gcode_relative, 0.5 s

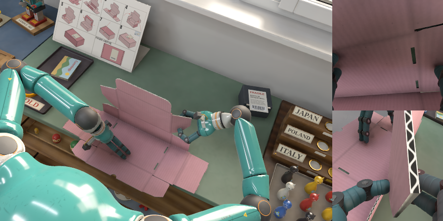R 528 -120 875, -23 77 -60, 85 46 27, 0, tips 0 -5 128, 12 12 129, -12 10 129. L 424 85 779, 38 -16 -91, 33 94 -3, 126, tips 0 75 145, 12 -75 146, -12 -74 146. Base. Camera -193 -300 1861, 61 20 -77, 44 -89 11

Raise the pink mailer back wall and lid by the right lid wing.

T1 G91 G1 X9.2 Y-5.3 Z1.6 A2.0 B12.1 C-15.8 S0.0
T1 M100 (thumb) 0.0 -9.4 5.3
T1 M100 (index) 0.0 9.0 3.4
T1 M100 (middle) 0.0 7.6 3.7
T2 G91 G1 X0.0 Y0.0 Z0.0 A0.0 B0.0 C0.0 S118.4
T2 M100 (index) 0.0 1.2 0.0
